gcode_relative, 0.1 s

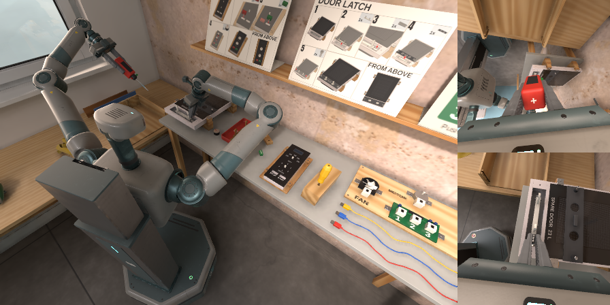R 519 -8 965, 15 39 -91, 93 -36 0, 9. L 568 396 1134, -1 -70 -71, 100 -2 0, 42. Base. Camera -307 -513 1654, 65 23 -72, 33 -94 0

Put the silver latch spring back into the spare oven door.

T1 G91 G1 X0.4 Y1.0 Z-4.3 A0.0 B0.0 C0.0 S0.0
T2 G91 G1 X0.0 Y0.0 Z0.0 A0.0 B0.0 C0.0 S31.8
